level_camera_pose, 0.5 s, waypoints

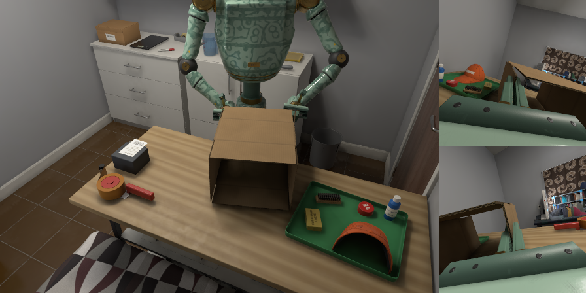R -7 750 1201, -13 -25 -96, -99 1 13, 3. L 307 721 1175, -23 -24 -94, -96 -6 26, 4. Base. Camera 919, -1 60 80, 100 2 0
R498687550487475404401501513003 L577680544477476406404494526004 B500500500

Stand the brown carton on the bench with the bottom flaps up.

R499680550487475404401502513000 L577674544476477406404493526000
